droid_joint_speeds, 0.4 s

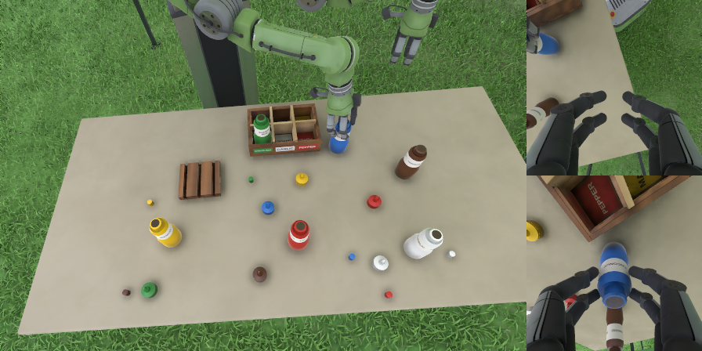R joints -50 32 15 40 153 88 69, 473 262 868, 17 17 -97, -71 70 0, 41, tips 19 -29 146, 18 29 147, -18 28 147, -18 -29 146. L joints 45 -9 47 80 105 165 24, 360 476 974, 0 -1 -100, -81 59 -1, 22, tips 19 19 146, 18 -19 147, -18 -19 146, -18 19 147. Torso joints 805. Base. Camera 929 -104 1595, -46 10 -88, 31 95 -5

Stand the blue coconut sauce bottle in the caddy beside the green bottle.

[0.00, 0.02, -0.03, -0.02, 0.01, -0.03, 0.02, 0.73, 0.000, 0.000, 0.000, 0.000, -0.001, -0.002, 0.000, -0.015, 0.000, 0.000, 0.015, 0.000, 0.00, 0.00, 0.00, 0.00, 0.00, 0.00, 0.00, 0.82, 0.000, 0.000, 0.000, 0.000, 0.000, 0.000, 0.000, 0.000, 0.000, 0.000, 0.000, 0.000, 0.000, 0.000, 0.000, 0.000]
